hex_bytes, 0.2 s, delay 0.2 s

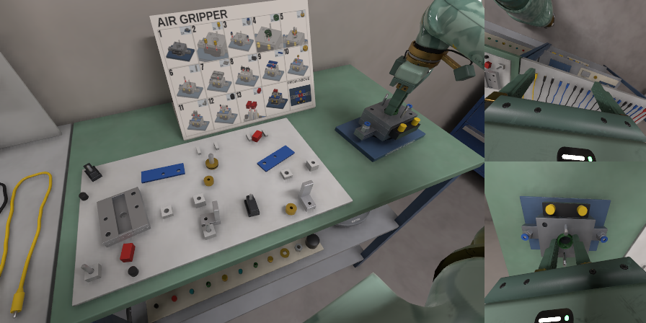R 386 365 505, -2 100 0, -73 -1 -69, 28. L -447 194 -116, 0 100 0, -88 0 -48, 110. Base. Head -29 49. Camera 1317, 0 75 66, 100 0 0

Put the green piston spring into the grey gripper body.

800800800800800800FF3800800800800800800000800800800800800
